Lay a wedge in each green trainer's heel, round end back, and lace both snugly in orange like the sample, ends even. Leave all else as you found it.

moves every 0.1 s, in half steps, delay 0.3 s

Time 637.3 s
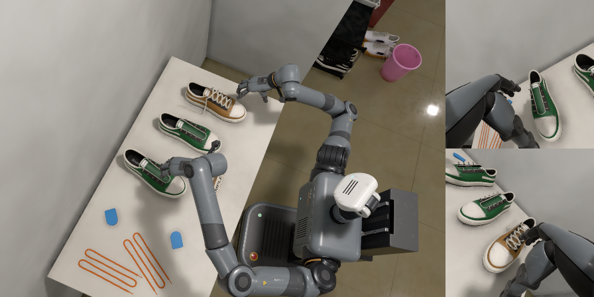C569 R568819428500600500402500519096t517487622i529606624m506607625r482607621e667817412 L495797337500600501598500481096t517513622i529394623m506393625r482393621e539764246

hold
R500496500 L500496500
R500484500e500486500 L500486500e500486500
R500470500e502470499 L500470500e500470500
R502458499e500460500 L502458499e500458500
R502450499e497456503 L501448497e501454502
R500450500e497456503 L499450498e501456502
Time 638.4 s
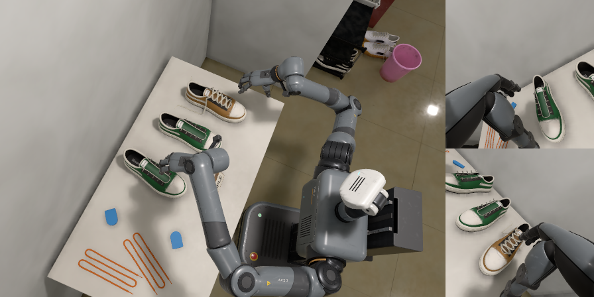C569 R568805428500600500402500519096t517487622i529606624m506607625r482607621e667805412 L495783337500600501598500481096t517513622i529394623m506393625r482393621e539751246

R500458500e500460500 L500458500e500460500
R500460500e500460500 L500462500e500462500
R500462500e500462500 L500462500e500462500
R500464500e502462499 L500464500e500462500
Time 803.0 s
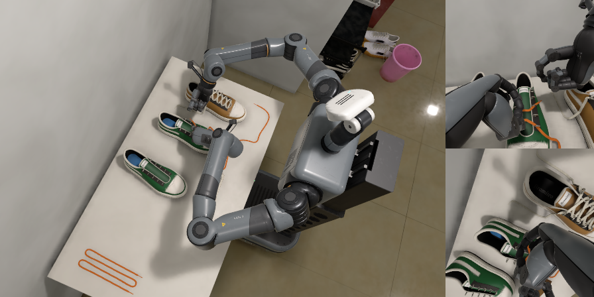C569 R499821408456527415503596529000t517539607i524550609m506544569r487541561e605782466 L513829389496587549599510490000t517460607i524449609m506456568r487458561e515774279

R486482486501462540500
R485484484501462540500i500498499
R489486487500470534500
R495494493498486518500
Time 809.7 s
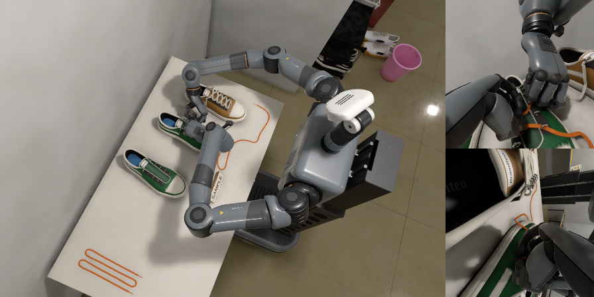C569 R503843406455572447587523457003t517532607i525561609m506544575r487540567e585786453 L504839394484596524587526458000t517460607i524449608m506456569r487458561e513772289

hold
Rt500503500i499495500 Lt500499499
Rt500502500i499495500
Rt500502500i499495500
Rt500503500i499496499 L501490497
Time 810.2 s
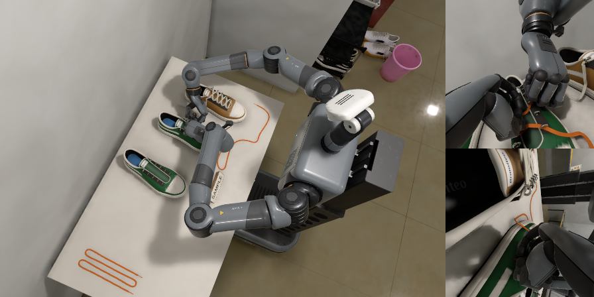C569 R503843406455572447587523457000t517538607i525554609m506544575r487540567e585786453 L504839394484596524587526458000t517460607i524449608m506456569r487458561e513772289

Rt500504500i499495499 L503472492502498499500
R501496504500496504500 L506464489507494495500
R502488510501490514500t501505499 L512470487513486489500
R500486517504482526500t501503498i500497497 L520478486519478484500
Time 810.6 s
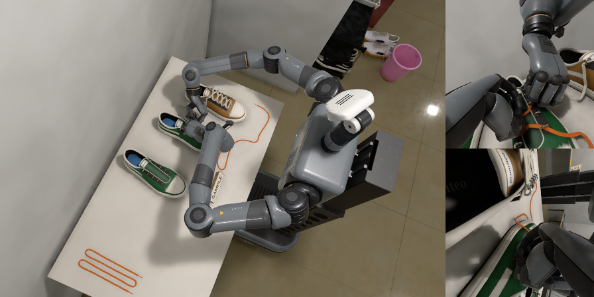C569 R503843406455572447587523457000t517540608i524551610m506544575r487540567e585786453 L505836393484595526588526459000t516461607i524449608m506456569r487458561e513771288

R495486519506474538500t501506497i499494496m500500497r500500497 L525484486524474480500
R489486517505468547500 L527486487527472477500
R488482513506466549500t501506497i500494496m500500497r500500497 L527488485527472477500
R487476511506464549500m500500497r500500497 L521492488521478483500
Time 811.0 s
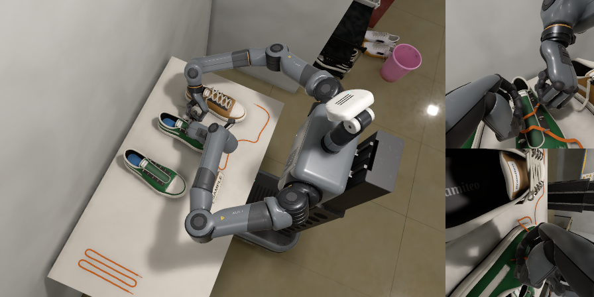C569 R502840410448562442585544472000t517540608i524551610m506544573r487540565e588785457 L509831391491592538596518478000t516461607i524449608m506456569r487458561e514772283

R487472510506464549500m500500497r500500497 L510496494512488491500t501498500
R486470508506466549500m500500497r500500497
R488470502506466549500m500500497r500500497
R490466497506466549500m500500497 Li500502499
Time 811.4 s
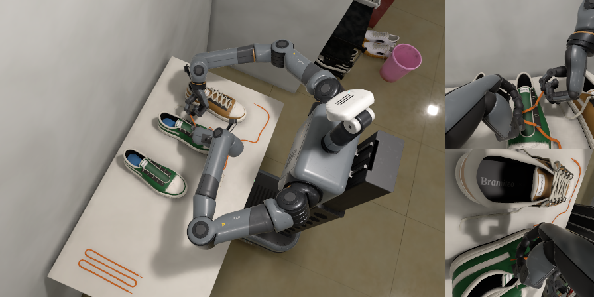C569 R499835412445547431570571493000t517540608i524551610m506544570r487540562e593783460 L513829389495587549599510493000t516461607i524449608m506456569r487458561e516776280

R492466495506466549500m500500497r500501497
R492466490506466549500m500500497
R493468488506466549500
R495470487504464550500m500501498r500501499
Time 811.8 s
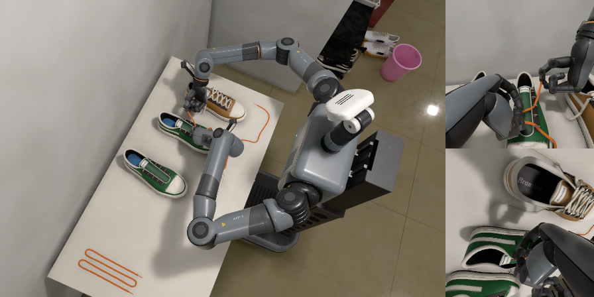C569 R497826411451530418534593514000t517540608i524551610m506544566r487541558e598783463 L513829389495587549599510493000t517460607i524449608m506456569r487458561e516776280

R496472484504464550500
R494474485506466549500r500502499
R493474483506466549500
R495476482506466549500
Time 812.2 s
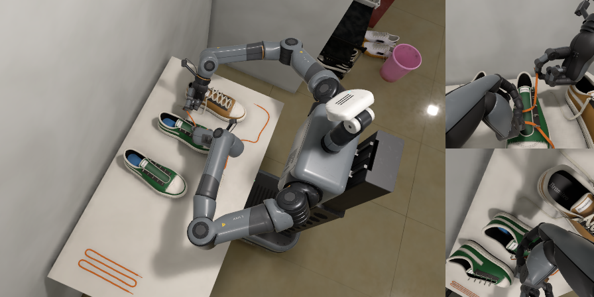C569 R496820408463520409498598522000t517540608i524551610m506545564r487542557e602786463 L513829389495587549599510493000t517460607i524449608m506456569r487458561e516776280

R495476482504464550500
R497484486504472539500
R498492494 Lt501499499i500501499
R499498498500498504500
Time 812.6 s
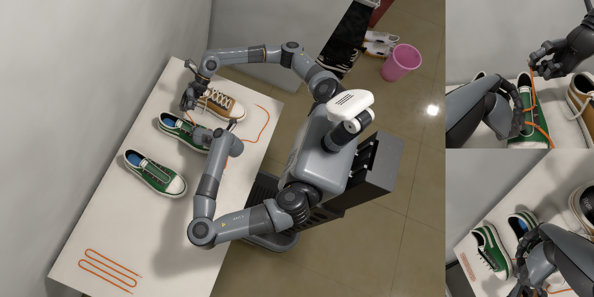C569 R495815404482514403458588521000t517540608i524551610m506545563r486543556e603791461 L513829389495587549599510493000t517460607i524449608m506456569r487458561e516776280

hold
hold
hold
L494496502515486488500t500499500i500501500m500500501r500500501
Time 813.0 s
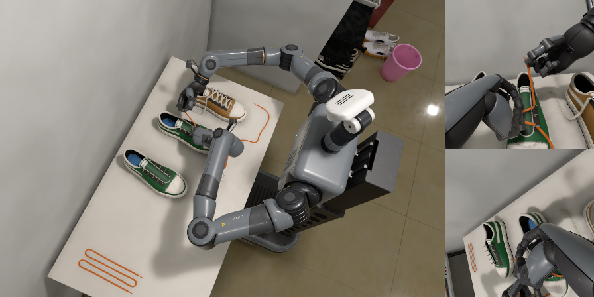C569 R495814403486514402449584519000t517540608i524551610m506545563r486543556e603792461 L513829389495587549599510493000t517460607i524449608m506456569r487458561e516776280

L488492502527470477500t500503500i500496500m500500503r500501503
L486492501534464472500t500507501i501491501m500500505r500501505
L486492503534464472500t500508501i501490501m500500505r500501505
L487494505534464472500
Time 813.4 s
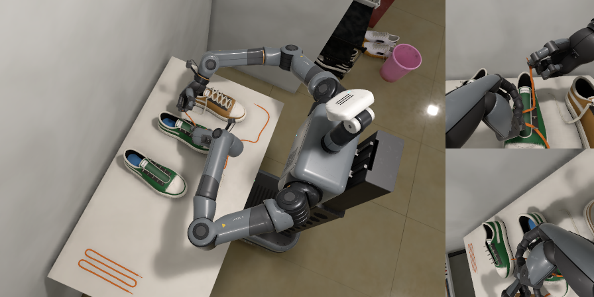C569 R495814403486514402449584519000t517540608i524551610m506545563r486543556e603792461 L511828390497580559600498507000t517462607i524447608m506456570r487459563e517778278

L488494507535464474500i500497500
L487492505535466474500t500501500
L487492505534466472500t501499500i500501500
L490492506534464472500i500501500
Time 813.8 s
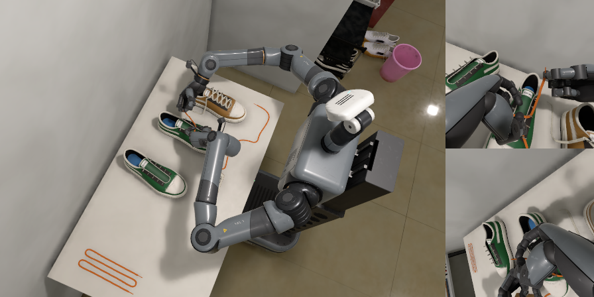C569 R495814403486514402449584519000t517540608i524551610m506545563r486543556e603792461 L508826392494563577591472530004t517469608i525439609m506456574r487460567e520785276

L490492506535464474500
L490494506533464474500
L490494506532466472500
L490492508534466472500
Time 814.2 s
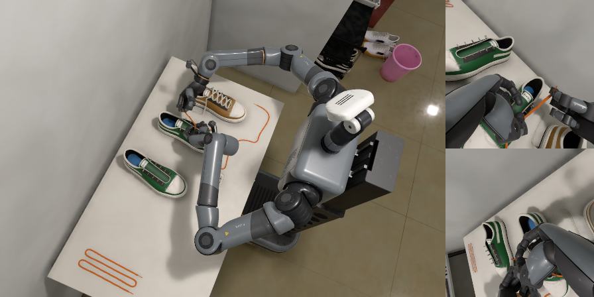C569 R495814403486514402449584519000t517540608i524551610m506545563r486543556e603792461 L505823394483544588573445541003t517468608i525440609m506456574r487460567e524792275

L490492508533466474500
L495496504519478484500
hold
hold
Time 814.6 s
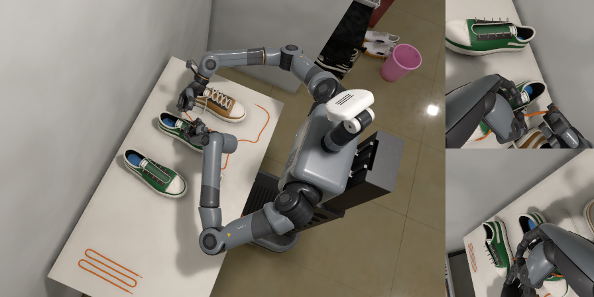C569 R495814403486514402449584519000t517540608i524551610m506545563r486543556e603792461 L503822395469529591552425541003t518467608i525440609m506456574r487460567e528800277

hold
L497502514
L493506526
L491508531
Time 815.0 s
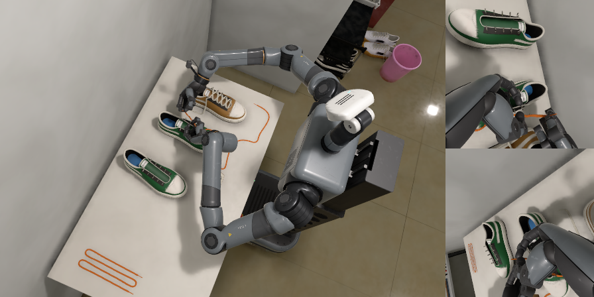C569 R495814403486514402449584519000t517540608i524551610m506545563r486543556e603792461 L503822395467527590548422541003t518467608i525440609m506456574r487460567e529801278

L492508529
L492506524
L495506519
L496502512
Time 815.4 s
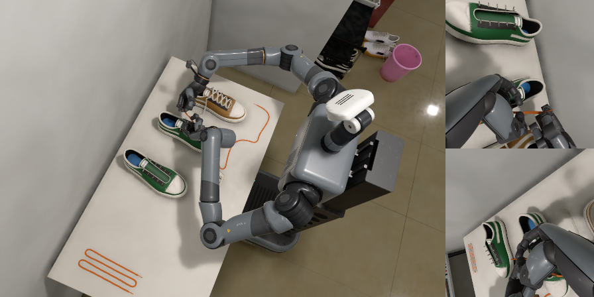C569 R495814403486514402450584519000t517540608i524551610m506545563r486543556e603792461 L501823401467527590548423541003t518467608i525440609m506456574r487460567e527802283

hold
hold
hold
hold
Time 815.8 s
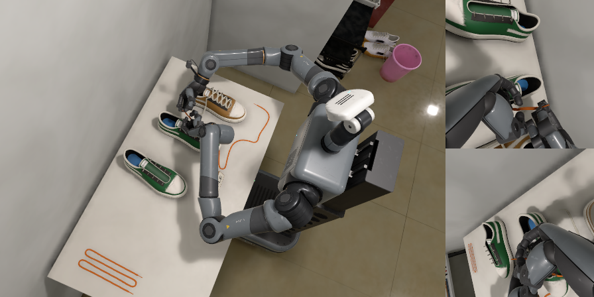C569 R495814403486514402449584519000t517540608i524551610m506545563r486543556e603792461 L500824404467527590548423541003t518467608i525440609m506456574r487460567e527802286

Lt500498500i500503500
Lt500496500i500505500
Li500505500
Lt500496500i500505500
Lt500496500i500505500
Li500505499
Lt500496500i500505499
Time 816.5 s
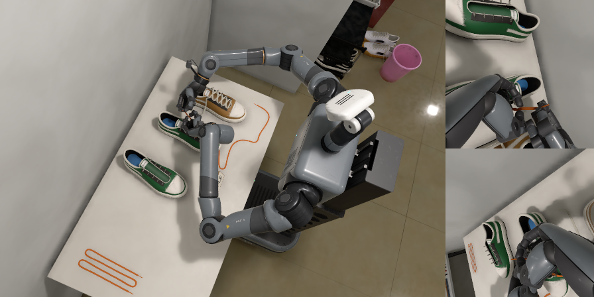C569 R495814403486514402449584519000t517540608i524551610m506545563r486543556e603792461 L500824404467527590548423541000t518464608i525444609m506456574r487460567e527802286

L502502499t500495499i500506498
L502504499t500494499
Lt500498498i500502498
Lt501495497i500504497m500500499r500500498
Lt501494496i500506496m500500497r500500497
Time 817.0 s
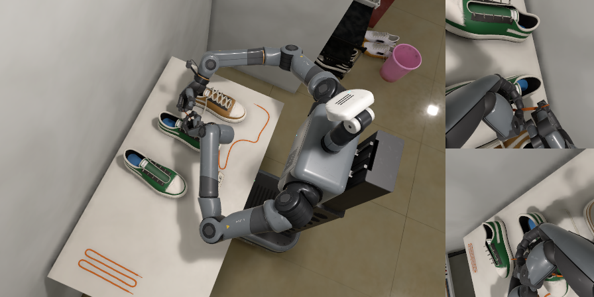C569 R495814403486514402450584519000t517540608i524550610m506545563r486543556e603792461 L500824404467527591548423541000t517461609i524449610m506456574r487460567e527802286

hold
Lm500500497r500500497
Lm500500497r500500497
Lm500500497
Lm500500497r500500497
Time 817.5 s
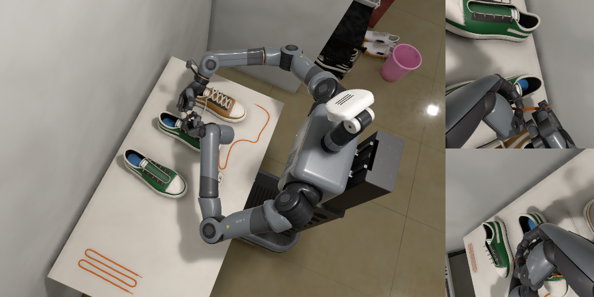C569 R495814403486514402450584519000t516541608i524550609m506545563r486543556e603792461 L500824404467527590548423541000t517461608i524450609m506456571r487460563e527802286

Lm500500497
Lm500500497r500500497
Lm500500497r500499497
Lm500500497
Lm500499498
Lr500499499
Lm500499499
Lr500499499
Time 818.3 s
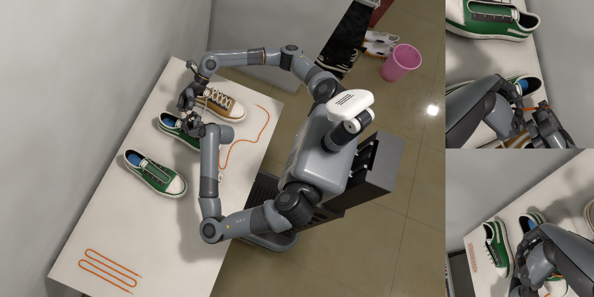C569 R495814403486514402449584519000t516541608i524550609m506545563r486543556e603792461 L500824404467527590548423541000t517461608i524450609m506455563r486457556e527802286

hold
Lr500499500
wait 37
Rt502503498i500497497m500499502r500499502
Rt501497499i500504499m500499506r500499505
Rt501492500i501509500m500500508r500497507
Rt501491500i501510500m500500509r500499506
Rr500499505
Rr500500504
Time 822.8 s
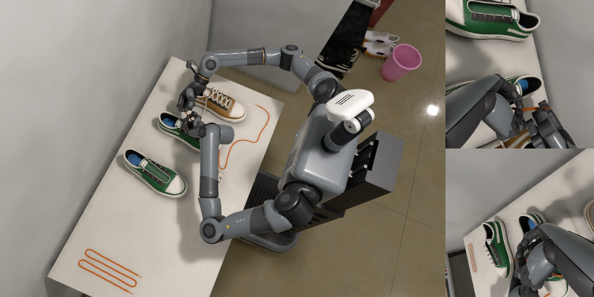C569 R495814403486514402449584519000t517536607i525555609m506544570r487541562e603792461 L500824404467527590548423541000t517461608i524450609m506455563r486457556e527802286

hold
R501500502
R506498515501500497500
R512498532503498492500 L502500499
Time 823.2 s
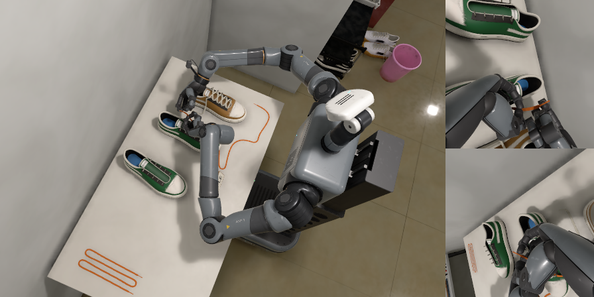C569 R495814403486514402449584519004t517532607i525560609m506544574r487541566e603792461 L500824404467527590548423541000t517461608i524450609m506455563r486457556e527802286

R527504537507498480500 L509502496492488490500e492496523
R542512535512498465500 L520504490479472478500e471472552
R555518530517498455500 L525504488471462470500e457448572
R560520528518496448500 L525504488469460469500e458438579
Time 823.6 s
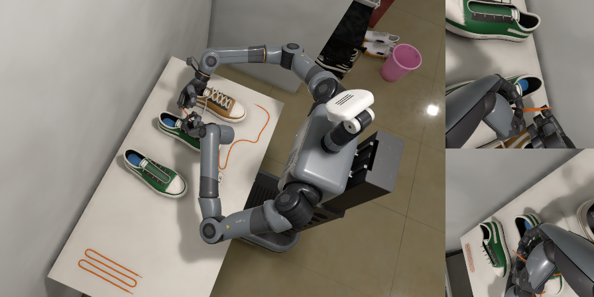C569 R498814409488517402456587521004t517532607i525561609m506544574r487541567e604789463 L501825403465530589545422544000t517461608i524450609m506455563r486457556e527802288

R558526518519496443500 L524504489469460469500e466438578
R552528508519496443500 L523504487469460469500e474436577
R545532495521496443500 L521508488469460469500e483440571
R538536483521494443500 L519512488469460469500e490444568
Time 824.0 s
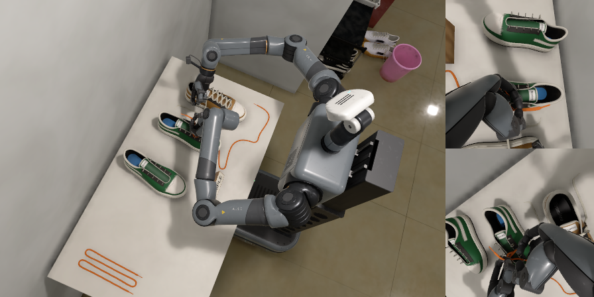C569 R513820414501533406495594533004t517532607i525561609m506544574r487541567e603781466 L506827400451559564507430571000t517461608i524450609m506455563r486457556e518790303

R534540476519494443500 L519516488471460468500e496450562
R533540474520496445500 L517518489471460468500e503460557
R523526482515498462500 L517518489471462468500e507464557
R508508493507498484500 L516518487471462470500e509468552
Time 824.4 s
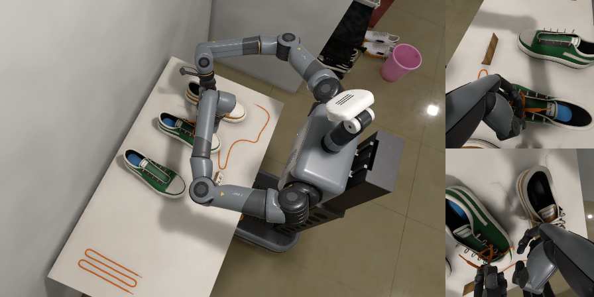C569 R521827412518541410528585544004t517532607i525561609m506544574r487541567e593778462 L510830397451579537474446581000t517461608i524450609m506455563r486457556e516778318

L510512492482474481500e508484531
R502500499 L504504499493490492500e504496511
hold
hold
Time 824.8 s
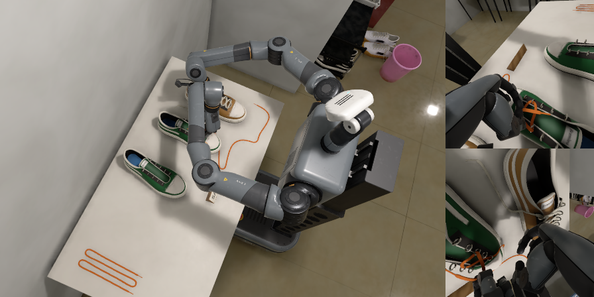C569 R524831410526543413541576550004t517532607i525561609m506544574r487541567e587779459 L513834394462592509445470578000t517461608i524450609m506455563r486457556e518772327

hold
hold
L502510499500500511500e499490503
L500518496499500524500e498478507
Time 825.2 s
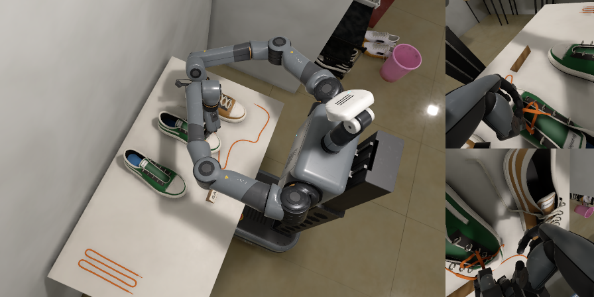C569 R524831409526543413541576550004t517532607i525561609m506544574r487541567e587779459 L513834393463593508444471578000t517461608i524450609m506455563r486457556e518772328

L499520496498500529500e501474513
L499518498497500527500e503476514
L499512498499500515500e502484510
hold
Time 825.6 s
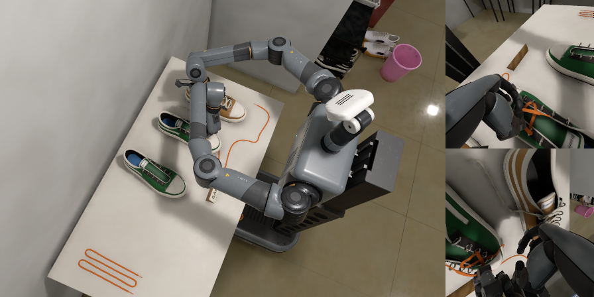C569 R524831410526543413541576550004t517532607i525561609m506544574r487541567e587778459 L513838393449585508450463578000t517461608i524450609m506455563r486457556e518769330

L499500498500500500500
hold
hold
hold
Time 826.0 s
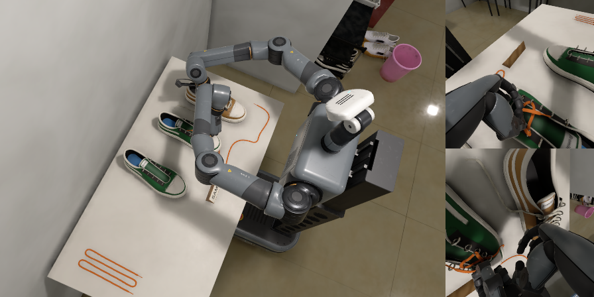C569 R524831410526543413541576550004t517532607i525561609m506544574r487541567e587779459 L513838393445583507452461578000t517461608i524450609m506455563r486457556e518767331

L502502495
L505502490
hold
L501500497
hold
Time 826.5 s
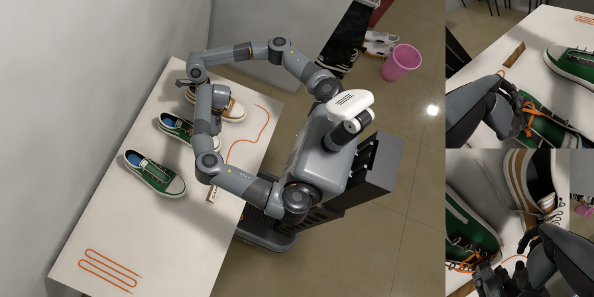C569 R524831410526543413541576550004t517532607i525561609m506544574r487541567e587779459 L513839392445583507452461578000t517461608i524450609m506455563r486457556e518767330

hold
hold
hold
R501498502 L496500500
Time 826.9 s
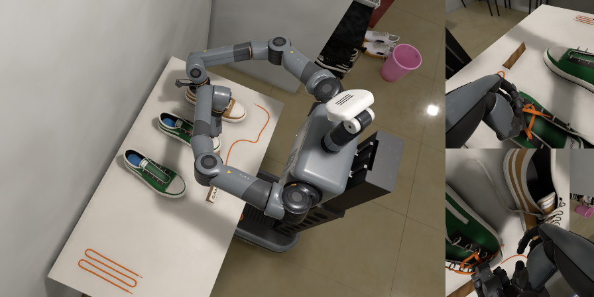C569 R524831410526543413541576550004t517532607i525561609m506544574r487541567e587779459 L513839391445583507452461578000t517461608i524450609m506455563r486457556e518767330

R502496506 L490502502
R503496507 L487502501
R505496507 L487502501
R505496507 L488500502500496496500
R503496507 L491498504501490491500
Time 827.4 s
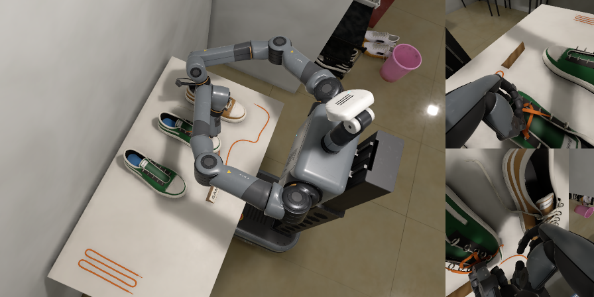C569 R524830411526543413541576550004t517532607i525561609m506544574r487541567e588778459 L511839392445583507452461578000t517461608i524450609m506455563r486457556e518767330

R503496507 L492498507502482484500
R503496507 L493498509504476477500
R502496506 L494496511505472474500
R501496504 L493496509505472474500
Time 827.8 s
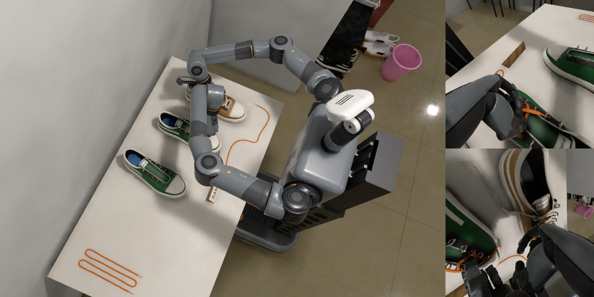C569 R525829412526543413541576550004t517532607i525561609m506544574r487541567e589778460 L509839392450587504443464574000t517461608i524450609m506455563r486457556e518768330

L492498507503474475500
L490498506503474475500
L487498505503474473500
L486498503503474473500
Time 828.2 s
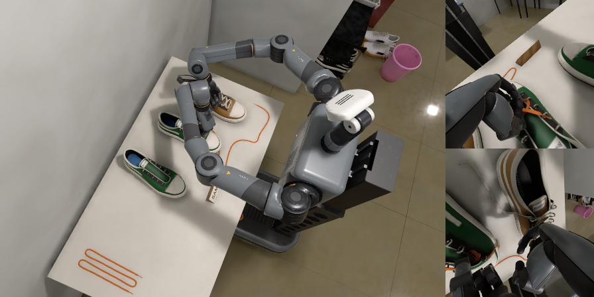C569 R525829413526543413541576550004t517532607i525561609m506544574r487541567e589777460 L508839394468595498423475559000t517461608i524450609m506455563r486457556e520771331

L486498501501476476500
L487500501501476480500
L485500499500478489500
L483500496501482497500
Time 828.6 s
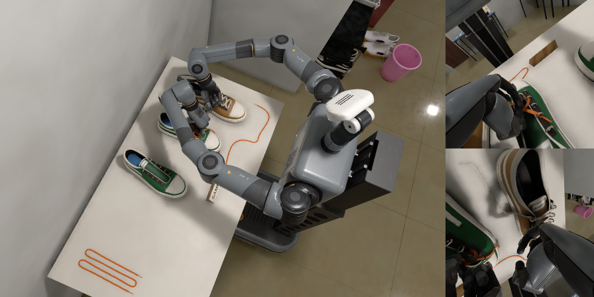C569 R525829413526543413541576550004t517532607i525561609m506544574r487541567e589777460 L506838395488599495410491543000t517460608i524450609m506455563r486457556e522774334

L490498495500490500500
hold
hold
hold
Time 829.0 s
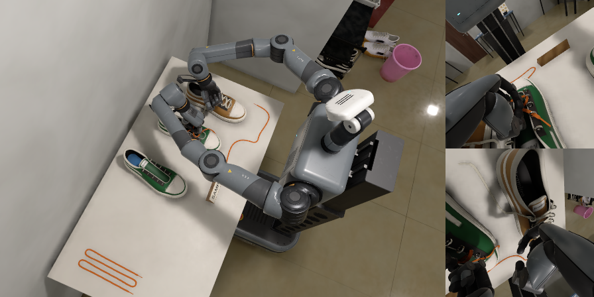C569 R525829413526543413541576550004t517532607i525561609m506544574r487541567e589777460 L503838394494600494405496530000t517460608i524450609m506455563r486457556e523775335

Rt501506500i500495500 Lt501495497i500504497m500500501r500501501
Lt500500499i500498499m500501505r500502504
Rt500506500 Lt500505500i501492500m500499507r500501505
Ri500495500 L500500500t500507500i501490500m500501509r500502507
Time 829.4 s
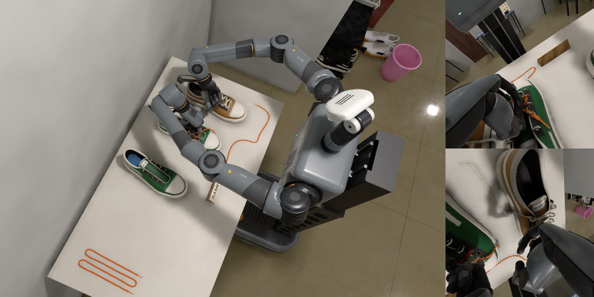C569 R525829413526543413541576550001t517534607i525558609m506544574r487541567e589777460 L503838395494600494405496530000t517460608i524450609m506455564r486457557e523775335

Rt500503500i500495500 Lt501507500i501491500m500501507r500501507
Lt500504500i500496500
Rt500504500i500497500 L500500500m500500502
Rt500500499i500499499
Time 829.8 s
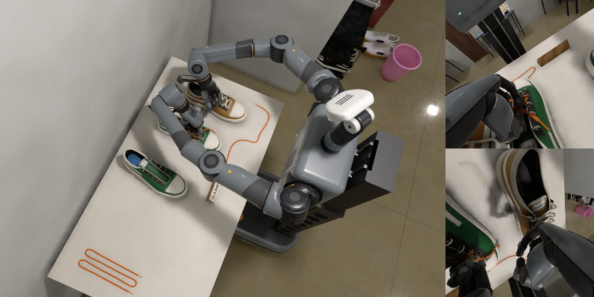C569 R525829413526543413541576550000t517538608i524553609m506544574r487541567e589777460 L503838395494600494405496530001t517466608i525441609m506456573r487460564e523775335

Rt501503498i500496498m500499498r500500498 L498488501502500499500
Rt501502499m500500497r500500497 L496470500504500500500
R493500494504490511500i500497499m500500497 L489464494513502499500
R482498486516470530500m500500497r500500497 L482470486527504498500
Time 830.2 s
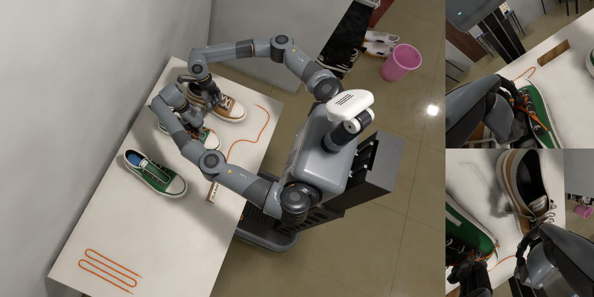C569 R525829413526543413541576550000t517540607i524551608m506544574r487541566e589777460 L503836395494600495405496530004t517468608i525439609m506456575r487460567e522775335

R474494476526456544500m500500497 L475478480539506496500
R470494473528452549500r500500498 L474484476545508493500
R473496474526452550500 L472486477545510495500
R475496475526452550500 L473486480545510495500
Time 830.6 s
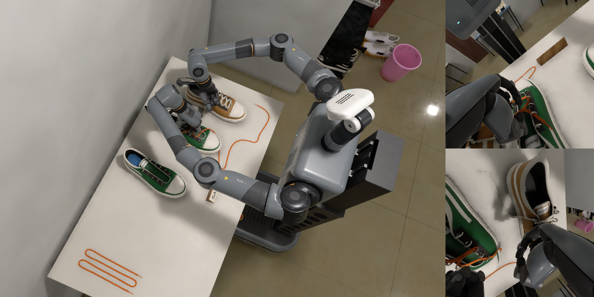C569 R521829410533560427509575566000t517540608i524551609m506544570r487541562e587774460 L499830393496598517406490532004t517468608i525439609m506456575r487460567e516774323

R476496477526454550500 L474486482545508495500
R475498475526454550500 L474488482547508495500
R477500473528454549500 L479492485537506496500
R477504473528452549500t500502499i500498499 L488496492
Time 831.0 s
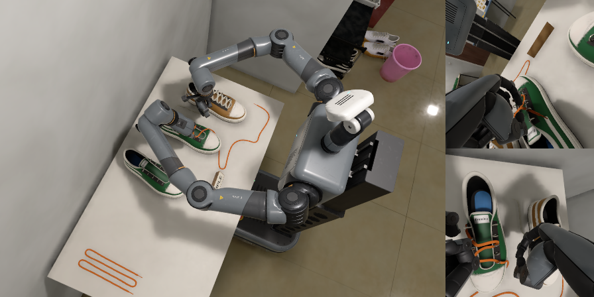C569 R516829406529582450464558573000t517540608i524551609m506544569r487541562e587768461 L494827390500589546408483534004t517468608i525439609m506456575r487460567e514778306

R477510473526452550500
R479516474526454550500t500501499
R478518472525454548500
R478520470524456546500 L501500497500500500500
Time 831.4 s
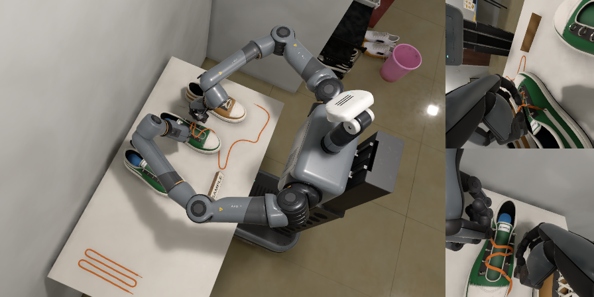C569 R510830401509597476424522561000t517540608i524551609m506544569r487541562e587766462 L491826388503580560408479534004t517468608i525439609m506456575r487460567e514780300

R482526477518466536500i500499499
R489534489507484519500 L500500500
R491534499
R488520507501500502500t501503499i500498499
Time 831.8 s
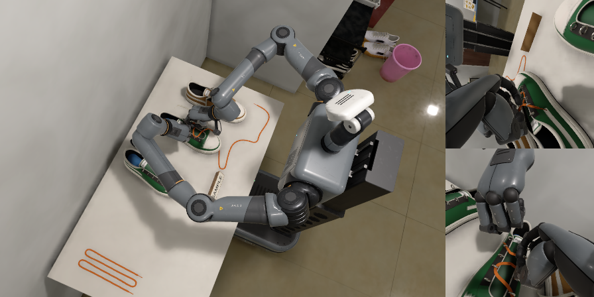C569 R504836396480598493407484533000t517539607i524551609m506544569r487541562e588767462 L491826388503580560408479534004t517468608i525439609m506456575r487460567e514780300

R485506510t501505498i499496498m500500498r500501498
R483498511m500500497r500500497
R486496508r500500497
R493498505m500500497r500501497
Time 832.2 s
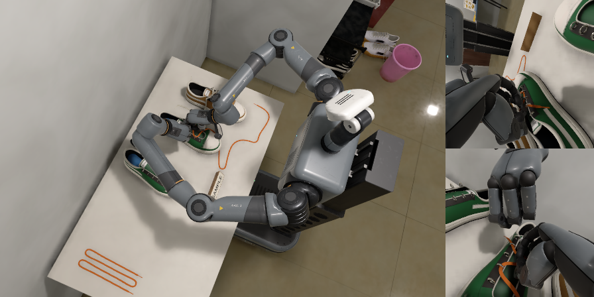C569 R501840397479597493407482532000t517540607i524550608m506544568r487541561e587770461 L491826388503580559408479534004t517468608i525439609m506456575r487460567e514780300

Rr500501498 L500500500
Rm500501498
R500498500r500501499
hold
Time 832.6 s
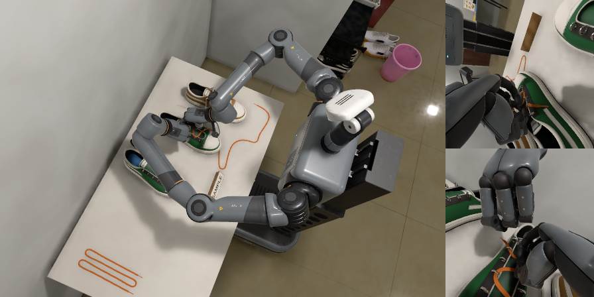C569 R500839398479597493407482532000t517540607i524550608m506545564r487542557e587770461 L491826388503580559408479534004t517468608i525439609m506456575r487460567e514780300

L499510498500502500500
L495526493499506498500
L495538491497506499500
L492540490498506501500
L495536493498506501500
